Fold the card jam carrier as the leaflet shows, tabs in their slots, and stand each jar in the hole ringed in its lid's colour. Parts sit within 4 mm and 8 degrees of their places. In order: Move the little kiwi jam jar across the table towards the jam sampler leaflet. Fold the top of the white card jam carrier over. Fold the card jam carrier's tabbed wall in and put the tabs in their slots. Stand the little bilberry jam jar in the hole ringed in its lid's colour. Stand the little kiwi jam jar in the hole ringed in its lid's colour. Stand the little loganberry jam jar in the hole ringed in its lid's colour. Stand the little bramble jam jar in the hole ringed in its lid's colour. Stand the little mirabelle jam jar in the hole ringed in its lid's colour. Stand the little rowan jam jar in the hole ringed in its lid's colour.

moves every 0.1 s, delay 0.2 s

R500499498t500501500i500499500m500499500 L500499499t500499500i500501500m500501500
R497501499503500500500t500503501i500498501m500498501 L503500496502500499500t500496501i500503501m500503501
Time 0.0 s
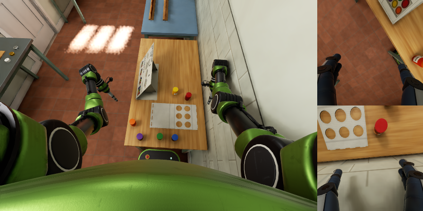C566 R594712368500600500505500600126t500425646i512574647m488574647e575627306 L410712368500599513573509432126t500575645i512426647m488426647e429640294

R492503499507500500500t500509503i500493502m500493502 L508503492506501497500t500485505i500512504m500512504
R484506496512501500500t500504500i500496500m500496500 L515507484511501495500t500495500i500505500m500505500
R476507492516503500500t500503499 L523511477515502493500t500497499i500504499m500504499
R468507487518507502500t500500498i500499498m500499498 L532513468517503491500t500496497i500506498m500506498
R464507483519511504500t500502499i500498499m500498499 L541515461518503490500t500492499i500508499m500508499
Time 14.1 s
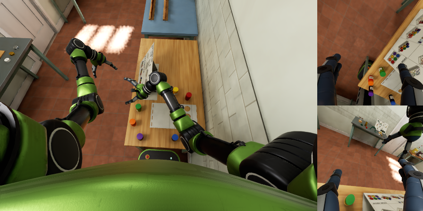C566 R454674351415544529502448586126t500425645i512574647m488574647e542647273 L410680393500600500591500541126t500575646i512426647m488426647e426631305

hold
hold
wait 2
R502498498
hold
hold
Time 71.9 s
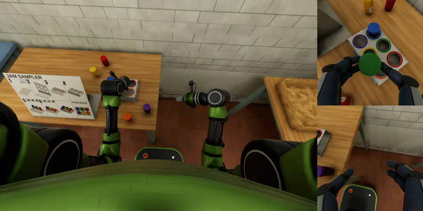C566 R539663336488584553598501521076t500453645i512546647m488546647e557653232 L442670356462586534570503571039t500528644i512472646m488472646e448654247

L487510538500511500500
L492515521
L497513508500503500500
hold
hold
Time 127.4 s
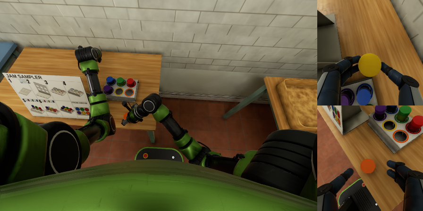C566 R460674312455584532558500581076t500453645i512546647m488546647e552653249 L398662392451584523544501590039t500528644i512472646m488471646e439646285

L554499453499522500500
L554499453499522500500
L552502454499523500500
L549507457498523500500
L539519465498520499500
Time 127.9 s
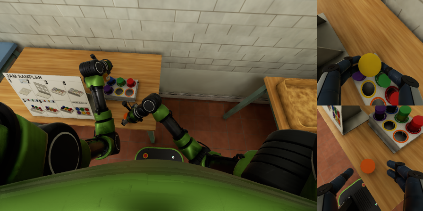C566 R460674313455584532558500581076t500453645i512546647m488546647e552654249 L419661374459584536569503572039t500528644i512472646m488471646e445652266

L528530475498516499500
L516534485499511499500
L508530493
L504519496
L502509498
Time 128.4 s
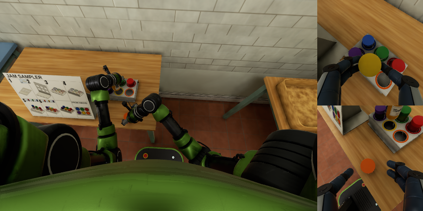C566 R460674313455584532558500581076t500453645i512546647m488546647e552653250 L434669362470585544586504552039t500528644i512472646m488471646e448654250

hold
hold
hold
hold
hold
L500499498
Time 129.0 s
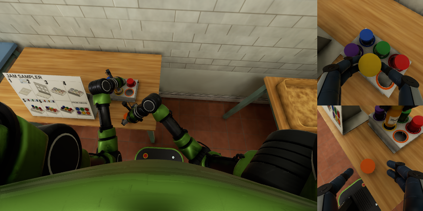C566 R460674313455584532558500581076t500453645i512546647m488546647e552653250 L435675362471585544587503550039t500528644i512472646m488471646e449654247

L500500498
L500502498
L500504498
L500505498
L500506498
L501506499
L501506499
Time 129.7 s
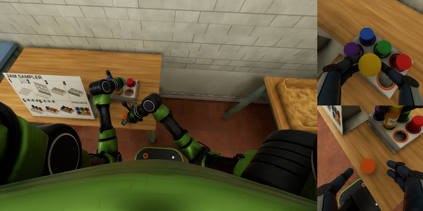C566 R460674313455584532558500581076t500453645i512546647m488546647e552653250 L434676361471585544587503550039t500528644i512472646m488471646e449654247

L501506499
L501506499
L501507498
L500506499
L500506499
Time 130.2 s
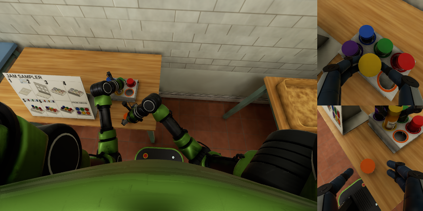C566 R460674313455584532558500581076t500453645i512546647m488546647e552653250 L434679361471585544587503550039t500528644i512472646m488471646e449654246

L500506499t500481494i500517495
L500506498
L501506498
L501506499
L500506499
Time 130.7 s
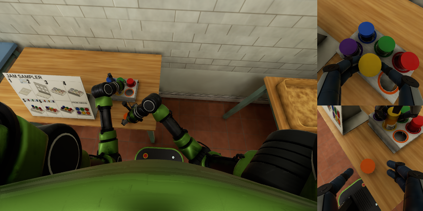C566 R460674313455584532558500581076t500453645i512546647m488546647e552653250 L434682361471585544587503550039t500528644i512472646m488472646e449654245

L500506499
L500506499
L501507499
L501507499
L501506499
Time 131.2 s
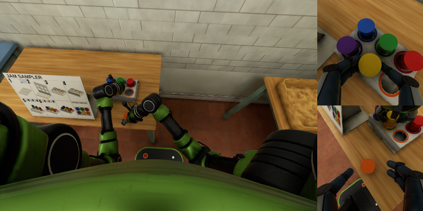C566 R460674313455584532558500581076t500453645i512546647m488546647e552653250 L434685361471585544587503550039t500528644i512472646m488472646e449654244

L501505499
hold
hold
hold
hold
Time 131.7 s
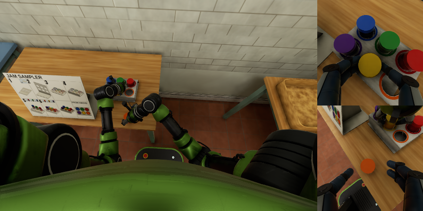C566 R460674313455584532558500581076t500453645i512546647m488546647e552654250 L434688361471585544587503550039t500528644i512472646m488471646e449654244

L500499499
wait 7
Lt500486497i500512497m500513497
Lt500496499i500504499m500504499
Lt500501500i500499500m500499500
Lt500502500i500498500m500498500
Lt500503500i500497500m500496500
Lt500504500i500495500m500496500
Lt500507500i500492500m500493500
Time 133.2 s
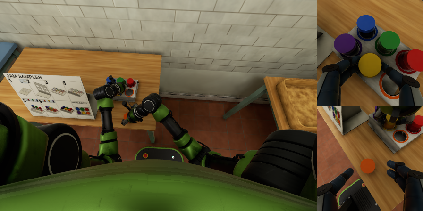C566 R460674313455584532558500581076t500453645i512546647m488546647e552653250 L434687361471585544587503550043t500530645i512471646m488470646e449654244

Li500494500m500495500
Lt500505501
hold
L501497499
L500491500
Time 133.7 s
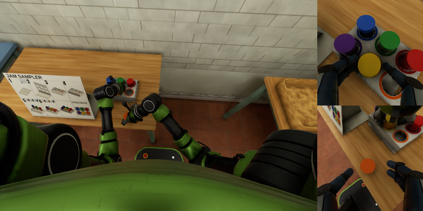C566 R460674313455584532558500581076t500453645i512546647m488546647e552653250 L434687361471585544587503550057t500537645i512463646m488463646e449654244

L499482501500501500500t500501500i500498500m500498500
L494471507501504500500
L489463514501507500500t500505500i500495500m500495500
L481460524501512499500
L475460531501516499500t500505500i500496500m500496500
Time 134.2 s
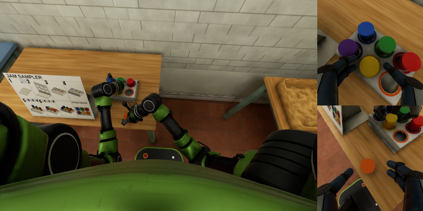C566 R460674313455584532558500581076t500453645i512546647m488546647e552654250 L433682363472585545588503548060t500539646i512462646m488462646e449654246

L472463534502517499500t500504500i500496500m500496500
L473467533502517499500t500504500i500495500m500495500
L478473527502514499500
R500499498 L483479521501511499500
R499499496500499500500 L490487512i500499500
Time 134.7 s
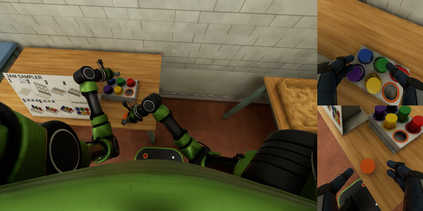C566 R460674313455584532558500581076t500453645i512546647m488546647e552653249 L424667375484584552596501528073t500546646i512456646m488456646e443653264

R498499494
hold
R500500497500499500500
hold
R501500499
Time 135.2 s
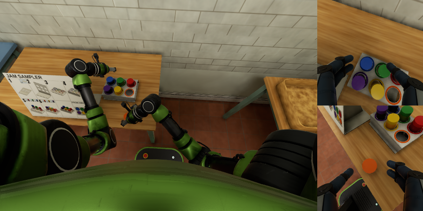C566 R459674312455584532557500582076t500453645i512546647m488546647e552653249 L421663379488584553598500521075t500547646i512454646m488454646e439650272

hold
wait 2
R499507500t500501500
R496516502t500506500i500496500m500496500
R494525503t500504500i500497500m500497500
R493529504t500504500i500496500m500496500
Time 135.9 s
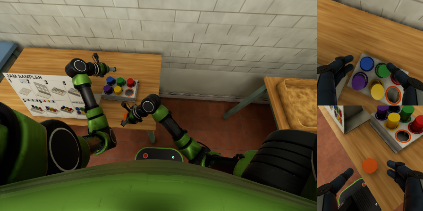C566 R459676312455584531557500582076t500453645i512546647m488546647e552653250 L420663379488584553598500521075t500547646i512454646m488454646e439650272

R494529504t500511499i500491499m500491499
R495525503t500503500i500498500m500498500
R497517502t500511498i500492499m500492499
Rt500496500i500501500m500501500
hold
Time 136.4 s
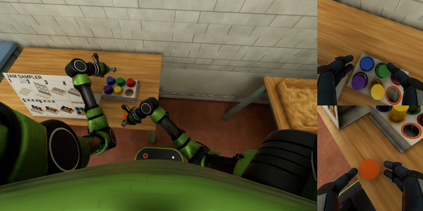C566 R456687313455584531557500582059t500463645i512539646m488539646e552653250 L420663379488584553598500521075t500547646i512454646m488454646e439650272

Rt500503501i500497500m500497500
Rt500512501i500488501m500488501
Rt500512500i500488500m500488500
Rt500505500i500489500m500489500
Rt500502499i500500499m500500499
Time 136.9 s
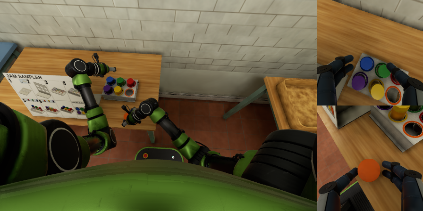C566 R456688314455584531557500582047t500468646i512532647m488532647e551653250 L420663379488584553598500521075t500547646i512454646m488454646e439650272

Rt500511496i500496498m500495498
Rt500520494i500490497m500489497
Rt500520494i500488497m500487497
Rt500520494i500484496m500483496
Ri500483496m500482496
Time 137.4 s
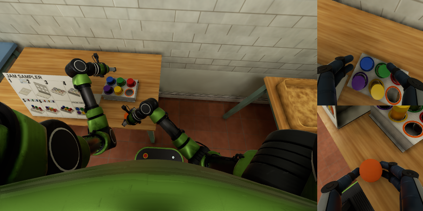C566 R456688314455584531557500582040t500472644i512529646m488530646e551653250 L420663379488584553598500521075t500547646i512454646m488454646e439650272

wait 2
R499489500
R497479503500501500500
R488469513500503500500
R478464525500504500500
R468465537501506499500
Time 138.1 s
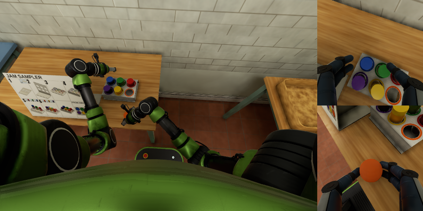C566 R455685314455584531557500582039t500473644i512529646m488530646e551653251 L420663379488584553598500521075t500547646i512454646m488454646e439650272

R464467547501507499500
R470472555501509499500
R482476561501509499500
R502482565501510499500
R518488565501509499500
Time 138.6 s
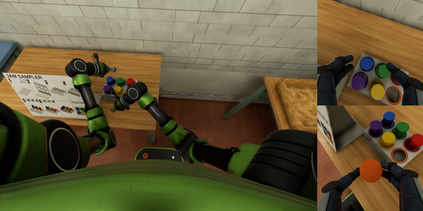C566 R443672331460584536565499576039t500473644i512529646m488530646e537649264 L421663379488584553598500521075t500547646i512454646m488454646e439650272

R529496559501508499500
R531502550501507499500
R524510534501505499500
R514516519
R506514507
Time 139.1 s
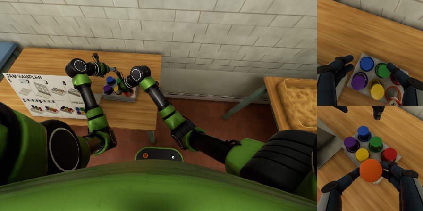C566 R449670354465585540572497569039t500473644i512529646m488530646e532643277 L421663379488584553598500521075t500547646i512454646m488454646e439650272

hold
R502502500
hold
hold
hold
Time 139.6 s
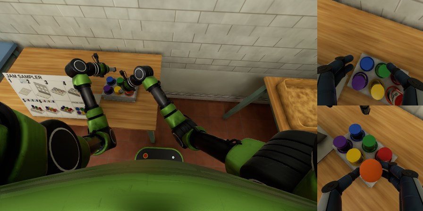C566 R453674359466585542574496567039t500473644i512529646m488529646e533643278 L421663379488584553598500521075t500547646i512454646m488454646e439650272

hold
R500500498
R499501497
R500504497
R500505498
R501506499
R501506499
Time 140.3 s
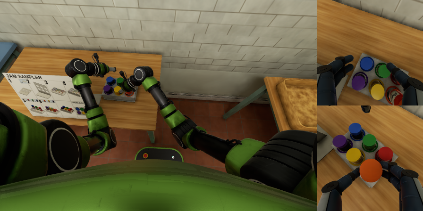C566 R452676359467585542574496567039t500473644i512529646m488529646e533643278 L421663379488584553598500521075t500547646i512454646m488454646e439650272

R501506499
R501506499
R501506499
R501506498
R501506498
